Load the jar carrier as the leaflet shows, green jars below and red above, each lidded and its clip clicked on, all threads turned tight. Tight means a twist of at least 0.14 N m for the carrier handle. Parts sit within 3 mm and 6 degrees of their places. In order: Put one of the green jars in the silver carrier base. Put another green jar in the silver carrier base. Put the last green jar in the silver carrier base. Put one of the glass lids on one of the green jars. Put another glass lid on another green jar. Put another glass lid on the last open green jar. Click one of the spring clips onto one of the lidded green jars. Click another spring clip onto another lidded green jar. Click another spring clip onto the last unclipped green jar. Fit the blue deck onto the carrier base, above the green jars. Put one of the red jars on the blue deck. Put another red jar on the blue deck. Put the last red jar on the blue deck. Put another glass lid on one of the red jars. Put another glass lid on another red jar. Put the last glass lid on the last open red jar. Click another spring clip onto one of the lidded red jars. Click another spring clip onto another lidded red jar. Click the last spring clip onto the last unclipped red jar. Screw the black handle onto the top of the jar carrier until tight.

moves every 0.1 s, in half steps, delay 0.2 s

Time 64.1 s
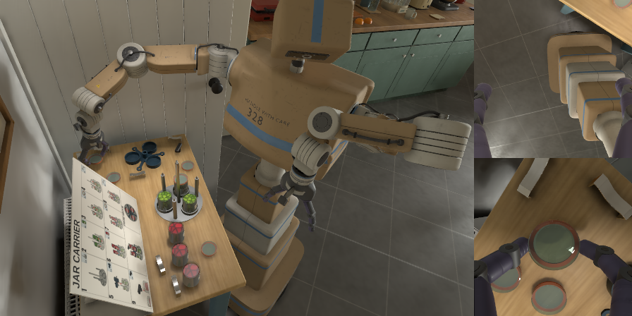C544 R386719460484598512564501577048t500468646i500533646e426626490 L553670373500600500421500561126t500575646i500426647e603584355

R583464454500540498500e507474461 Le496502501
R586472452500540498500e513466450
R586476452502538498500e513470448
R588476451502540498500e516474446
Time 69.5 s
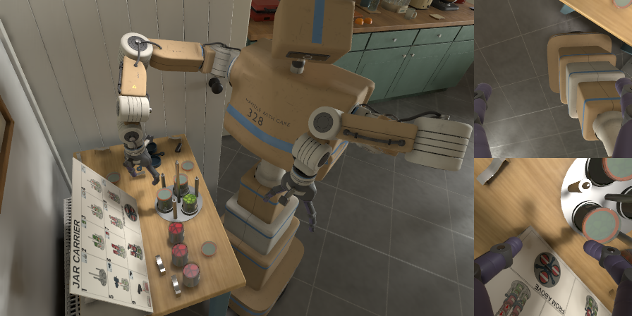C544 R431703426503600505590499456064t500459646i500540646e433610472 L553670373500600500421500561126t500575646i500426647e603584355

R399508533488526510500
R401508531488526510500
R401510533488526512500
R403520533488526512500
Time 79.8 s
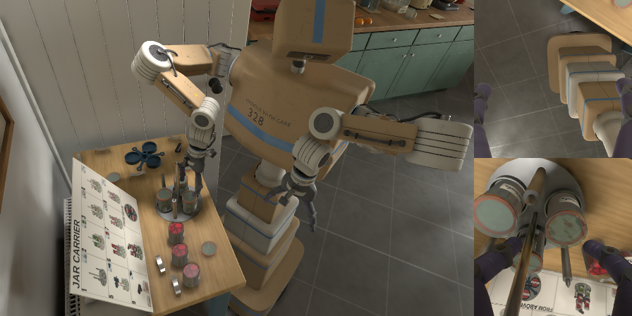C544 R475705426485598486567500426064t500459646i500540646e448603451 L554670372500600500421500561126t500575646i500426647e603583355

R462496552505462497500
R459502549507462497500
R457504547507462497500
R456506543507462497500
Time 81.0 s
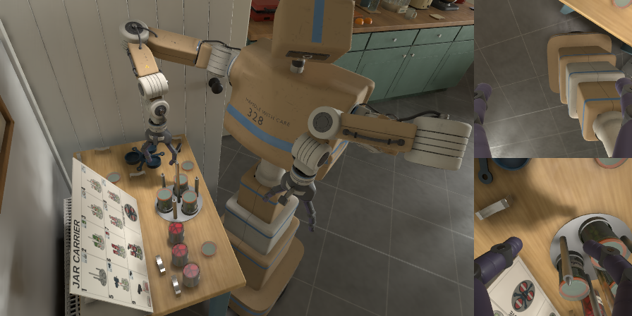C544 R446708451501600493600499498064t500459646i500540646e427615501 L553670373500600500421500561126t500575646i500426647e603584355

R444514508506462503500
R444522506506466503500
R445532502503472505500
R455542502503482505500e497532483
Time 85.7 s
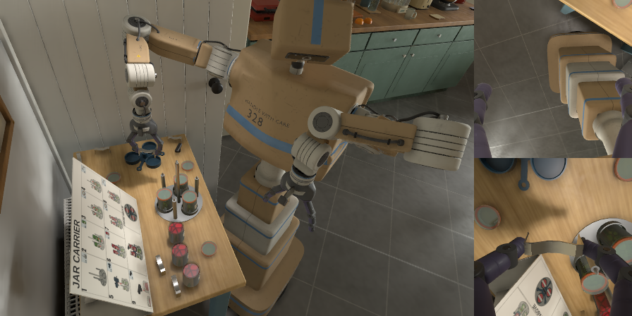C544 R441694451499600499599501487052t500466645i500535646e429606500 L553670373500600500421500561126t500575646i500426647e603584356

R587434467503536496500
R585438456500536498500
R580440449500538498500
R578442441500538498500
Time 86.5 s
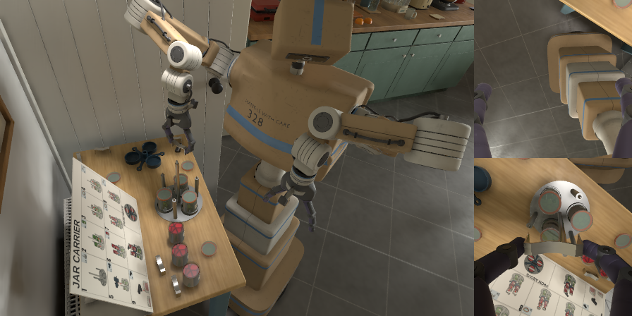C544 R473669430499600500578501437052t500466645i500535646e446583475 L553670373500600500421500561126t500575646i500426647e603584356

R529554450498536498500
R514590476498536500500
R503602494498534500500
R502604502498526500500
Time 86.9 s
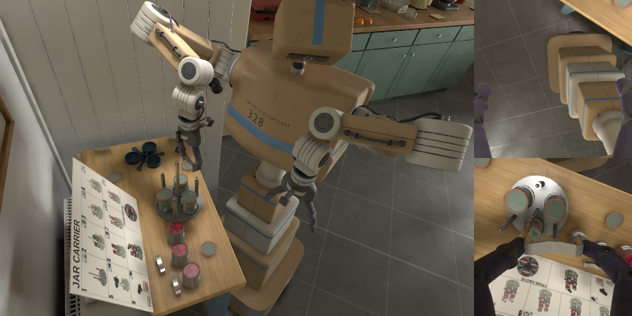C544 R480679418499600501557501418052t500466645i500535646e450589459 L553670372500600500421500561126t500575646i500426647e603584356

R499602504498514500500
R501592504
R499576504498502502500
R499550504
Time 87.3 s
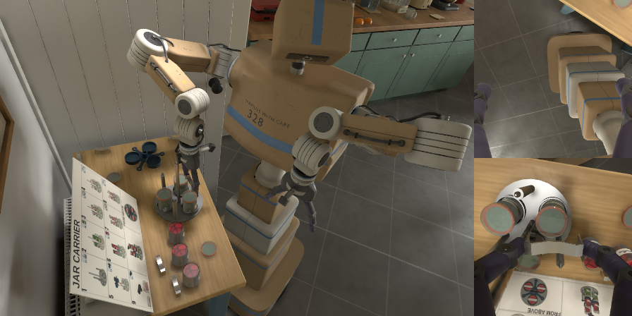C544 R480700418500600501547501412052t500466645i500535646e448604451 L553670372500600500421500561126t500575646i500426647e603584356

R501520504
R501502504
hold
hold
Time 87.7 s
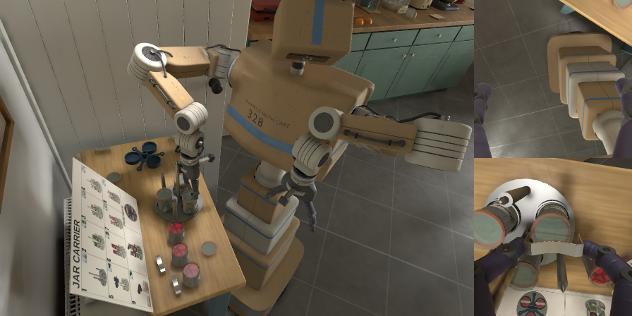C544 R480707418499600500546501411052t500466645i500535646e447609450 L553670372500600500421500561126t500575646i500426647e603584356

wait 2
R499498504
hold
R499498504
hold
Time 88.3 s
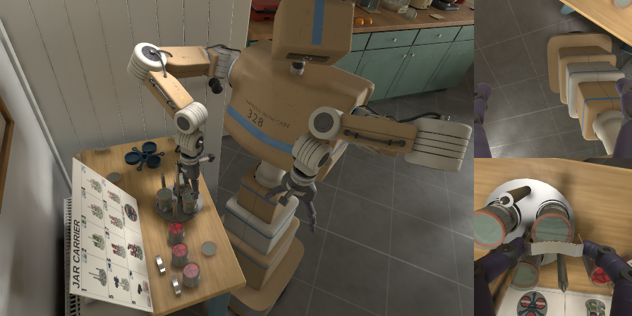C544 R480707418499600500546501411052t500466645i500535646e447609450 L553670372500600500421500561126t500575646i500426647e603584356

R500498502
R500500502
R500508502
R499516504
R499516504
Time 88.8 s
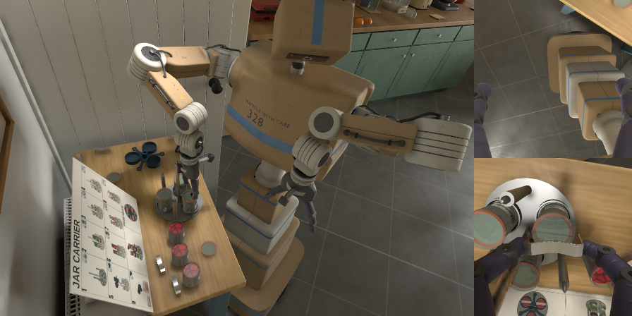C544 R480708418499600500546501411052t500466645i500535646e447610450 L553670372500600500421500561126t500575646i500426647e603584356

R500512502
R500516502
R502522502
R502524502
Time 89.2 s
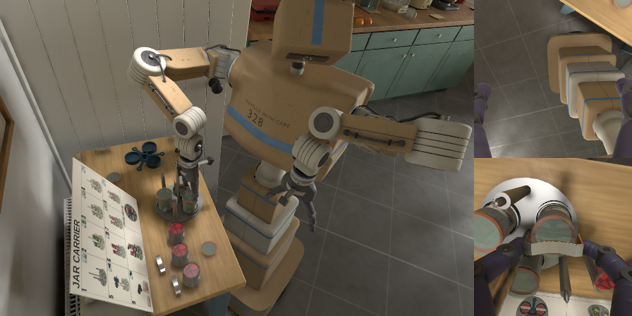C544 R479713418499600500546501411052t500466645i500535646e447613449 L553670372500600500421500561126t500575646i500426647e603584356

R502524502
R500524502
R500530502
R499528504
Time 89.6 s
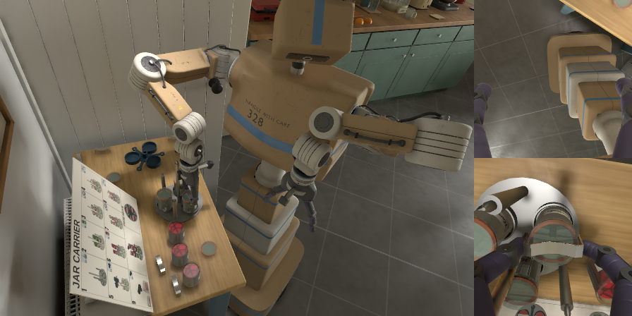C544 R479716418499600500546500411052t500465645i500534645e447616448 L554670373500600500421500561126t500575646i500426647e603584356

hold
hold
R501508506
R501496506
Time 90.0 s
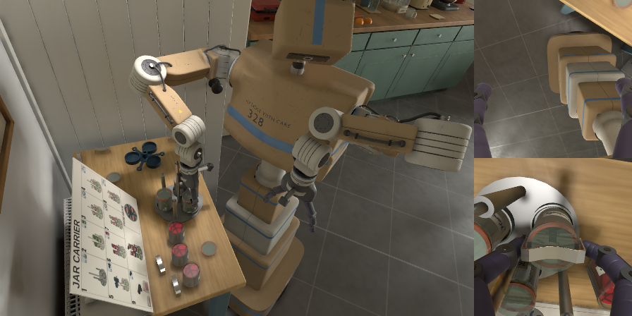C544 R479718418499600500546500411053t500465645i500535645e447618448 L553670372500600500421500561126t500575646i500426647e603584355

R499482506
R499482504
R502488502
hold
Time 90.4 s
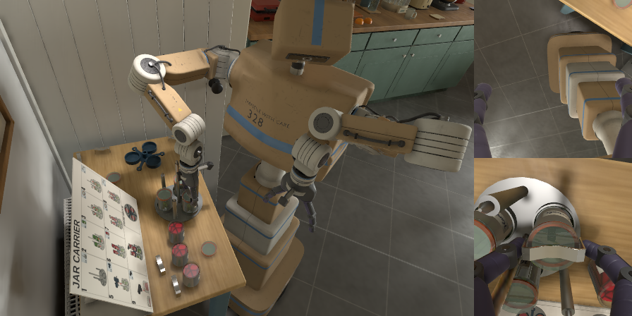C544 R479716418499600500546501411053t500465645i500535646e447616448 L553670372500600500421500561126t500575646i500426647e603584356

hold
R502504502e503502496
R502510502e505502495
R500508502e503504496
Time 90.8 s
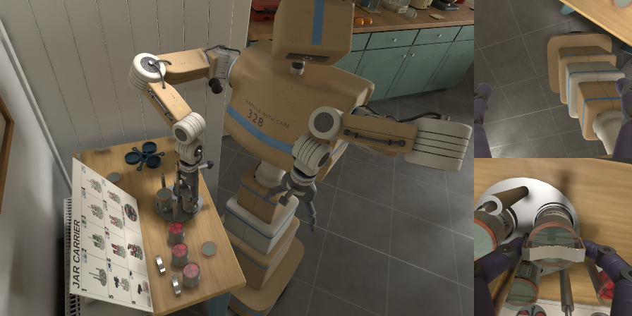C544 R479717418499600500546501411053t500465645i500535646e447616448 L553670372500600500421500561126t500575646i500426647e603584356

hold
hold
hold
Rt500518496i500474493
Rt500499500i500499500
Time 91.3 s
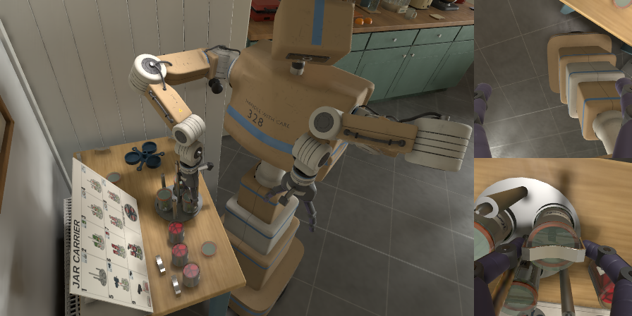C544 R479718418499600500546500411053t500465645i500535646e447617448 L553670372500600500421500561126t500575646i500426647e603584356

Rt500498500i500502500
Rt500497500i500503500
Rt500498500
hold
R502482502500506500500
R502454502500512500500
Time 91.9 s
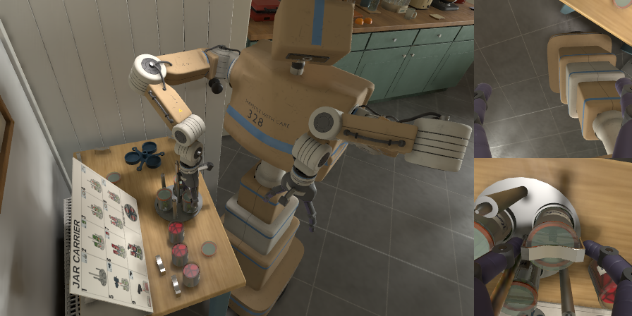C544 R479718418499600500546501411060t500461645i500538646e447617448 L553670372500600500421500561126t500575646i500426647e603584356

R502428502500520500500t500499500
R502408502500526500500i500501501
R500396502500528500500
R500394502502530500500e507430528
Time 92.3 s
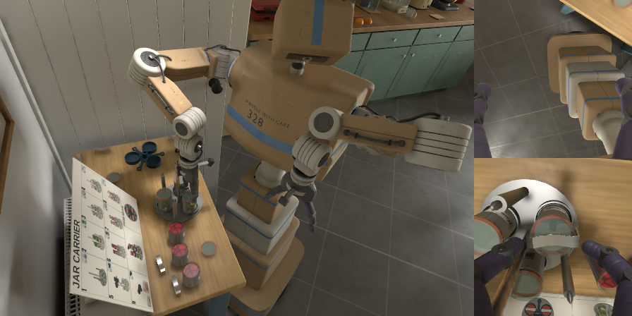C544 R479704418499600500533500406062t500460646i500539646e446608451 L553670372500600500421500561126t500575646i500426647e603584356

R496394501502530500500
R487392502502530500500e514428537
R467406502502530500500e510436545
R439430501500530500500e500456547
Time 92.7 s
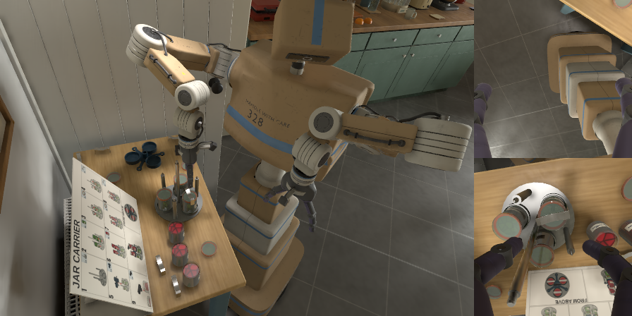C544 R478684418499600500515500401063t500460645i500539647e448593459 L553670372500600500421500561126t500575646i500426647e603584356

R414458503500530498500e494472544
R399486506500530500500e485490536
R399508510500530500500e477512526
R399522516500530502500
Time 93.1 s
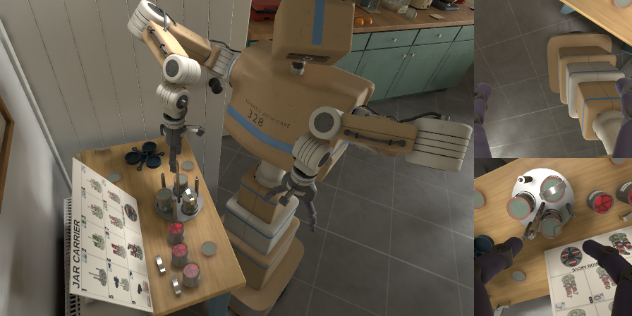C544 R461672419500600500489500401063t500460645i500539647e446586469 L553670372500600500421500561126t500575646i500426647e603584356

R403532521500530502500
R410538524500530502500
R409542530500530502500
R412544535500528502500
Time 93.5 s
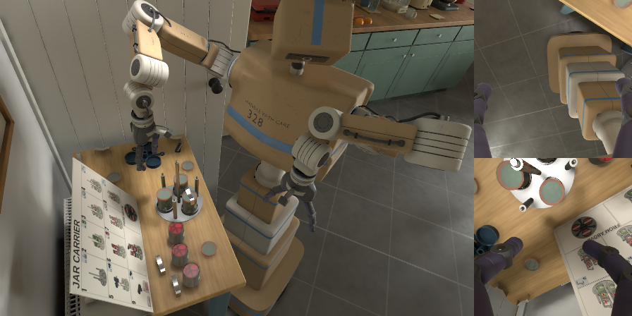C544 R440679422501600500467501406063t500460645i500539647e439592475 L553670372500600500421500561126t500575646i500426647e603584356

R416544540500530502500
R419544544500530502500
R422544551500530502500
R427542554500528502500
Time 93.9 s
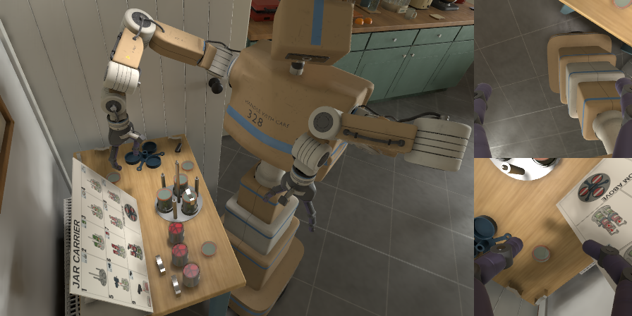C544 R423687429501600500449501414063t500460645i500539647e433601480 L553670373500600500421500561126t500575646i500426647e603584356

R428542560500530502500
R431542565500530502500
R437542568500530502500e484542532
R439542570500530502500e484550530
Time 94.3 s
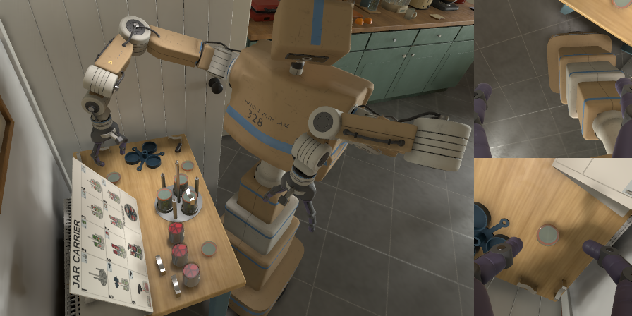C544 R406697441501600500432501427063t500460645i500539647e429608487 L553670373500600500421500561126t500575646i500426647e603584356

R444542575500530502500e488546534
R449540580500530502500e492538531
R453540583500530502500e495540528
R457538584500530502500e497538526
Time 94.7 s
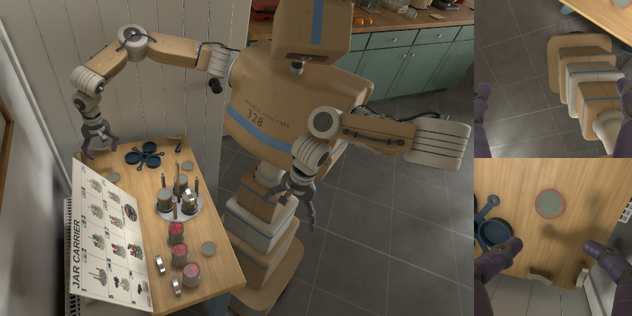C544 R393707457501600500417501444063t500460645i500539647e427618496 L553670373500600500421500561126t500575646i500426647e603584356

R461536582502528502500e498538520
R466532577502526502500e501538514
R473530570500524502500
R482528554500518502500
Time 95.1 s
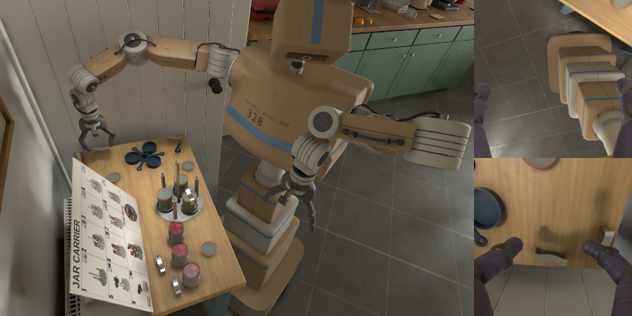C544 R382717477501600500406501466063t500460645i500539647e426626501 L553670373500600500421500561126t500575646i500426647e603584355

R490518535500512502500
R497506516
hold
hold
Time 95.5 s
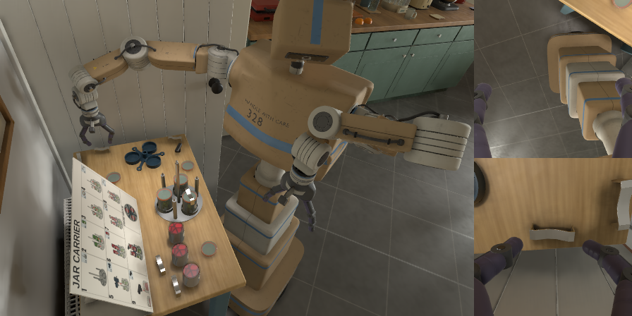C544 R379722485500600500403500475063t500460645i500539647e426629503 L553670373500600500421500561126t500575646i500426647e603584355

hold
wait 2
R506496499
hold
R506494499
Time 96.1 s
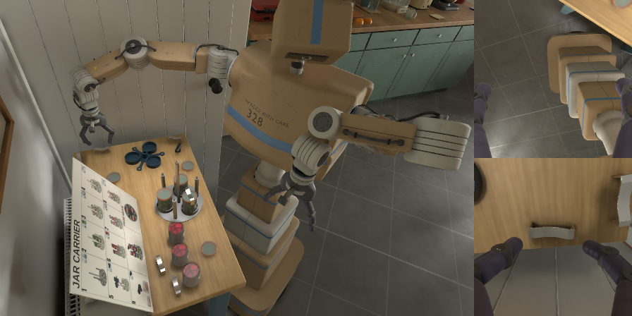C544 R379722485500600500403500475063t500460645i500539647e426629504 L553670373500600500421500561126t500575646i500426647e603584355

hold
hold
R506518501t500497501i500503500
R506536503
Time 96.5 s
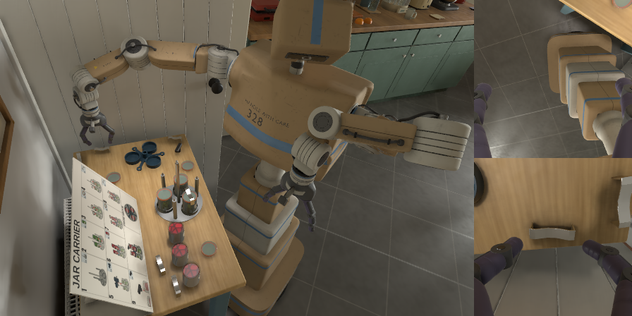C544 R379722485500600500403500475063t500460645i500539647e426629504 L553670373500600500421500561126t500575646i500426647e603584355

R504536503
R504526501500500500500t500499500
R504518499
R504512501
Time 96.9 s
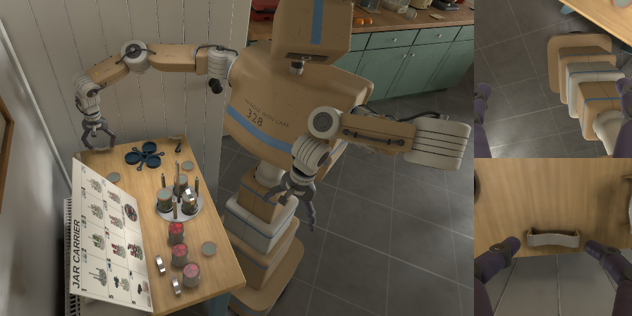C544 R380730485500600500403500475068t500457646i500542647e426634501 L553670373500600500421500561126t500575646i500426647e603584355

R504506501
hold
hold
hold
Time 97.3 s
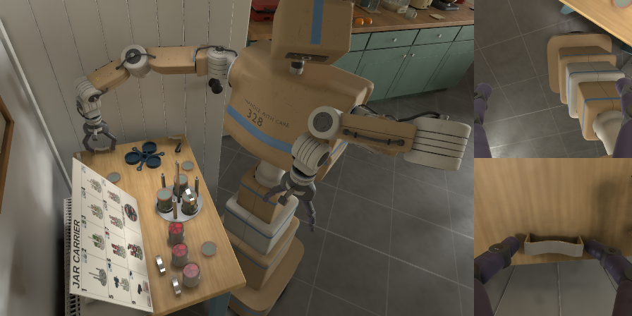C544 R380732485500600500403500475068t500457646i500542647e426636500 L553670373500600500421500561126t500575646i500426647e603584355

Rt500505500i500495500
hold
Rt500505500i500495500
Rt500505500i500495500
Rt500505500i500495500
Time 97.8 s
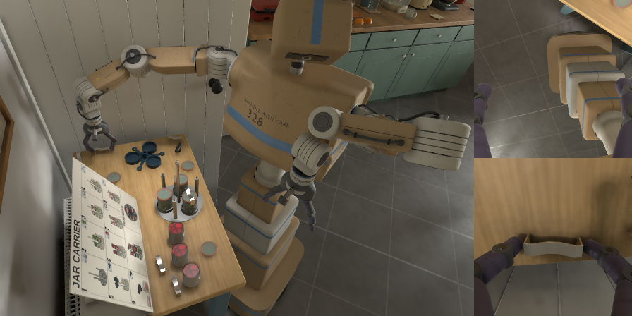C544 R380732485500600500403500475057t500463646i500537647e426636500 L553670373500600500421500561126t500575646i500426647e603584355

Rt500501500i500499500
Rt500512497i500481496
Rt500525493i500464488
Rt500534488i500452479
hold
R505482497500496500500t500534488i500452479
R508456491500486500500
R515436474500478500500
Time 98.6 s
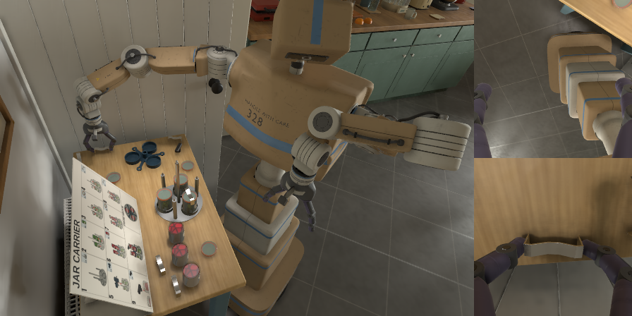C544 R380732485500600500403500475053t500466646i500535646e426635501 L553670373500600500421500561126t500575646i500426647e603584355

R525426454500470500500
R534428437500466500500
R542436426500464500500
R548444423502464498500e499462469
